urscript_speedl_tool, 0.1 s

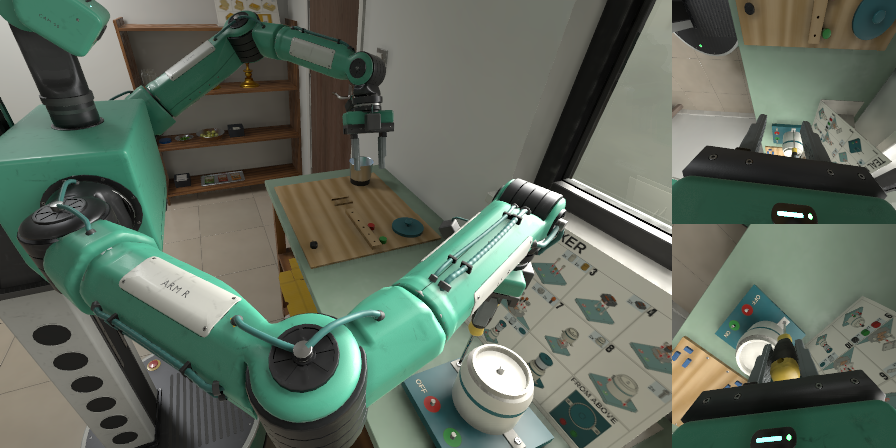R 265 450 398, -4 100 1, 25 0 97, 32. L 89 335 740, 8 93 -36, 98 -1 21, 50. Base. Camera 647, 1 57 82, 100 -3 0

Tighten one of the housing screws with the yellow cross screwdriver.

speedl(in_tool([-0.003, 0.001, 0.010, 0.05, 0.01, -1.00]), a=5) # right
rq_move(255) # right
speedl(in_tool([0.000, 0.000, 0.000, 0.00, 0.00, 0.00]), a=5) # left
rq_move(138) # left
set_base([0.000, 0.000, 0.00])
